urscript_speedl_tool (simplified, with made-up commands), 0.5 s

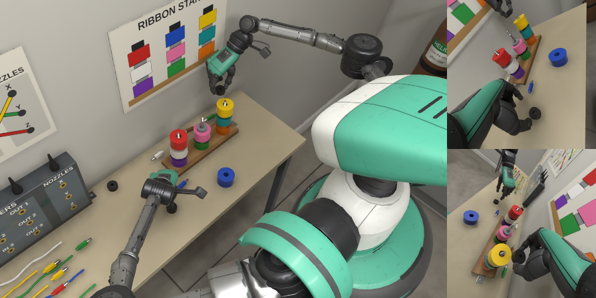R 49 892 916, 0 100 0, -81 0 -59, 15, tips 15 26 124, 15 68 125, 6 44 64, -10 41 57, -22 41 52. L -85 1006 581, 0 100 0, -1 0 -100, 29, tips 15 -16 124, 15 -77 126, 7 -44 74, -10 -40 66, -22 -39 59. Base. Camera 1081, 5 80 60, 100 -7 0

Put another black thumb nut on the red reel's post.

right: speedl(in_tool([0.060, 0.001, 0.015, 0.00, 0.00, 0.00]), a=5)
right: rq_move(253)
right: set_thumb([0.000, 0.000, 0.000])
right: set_index([0.000, 0.000, 0.000])
right: set_middle([0.000, 0.000, 0.000])
right: set_ring([0.000, 0.000, 0.000])
right: set_little([0.000, 0.000, 0.000])
left: speedl(in_tool([-0.001, 0.003, 0.021, 0.00, 0.00, 0.00]), a=5)
left: rq_move(178)
left: set_thumb([0.000, 0.000, 0.000])
left: set_index([0.000, 0.000, 0.000])
left: set_middle([0.000, 0.000, 0.000])
left: set_ring([0.000, 0.000, 0.000])
left: set_little([0.000, 0.000, 0.000])
set_base([0.000, 0.000, 0.000])
